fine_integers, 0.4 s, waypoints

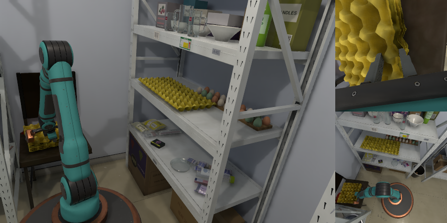R 629 233 567, 54 1 -84, -79 -35 -51, 32. Base. Camera -827 -140 1410, 89 -24 -39, -22 -97 10
62883,23255,56681,-22454,15596,-6547,3234,0,0,0

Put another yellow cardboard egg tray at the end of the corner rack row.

58450,16292,69801,-20421,17936,-7475,2965,-24,-2,-1
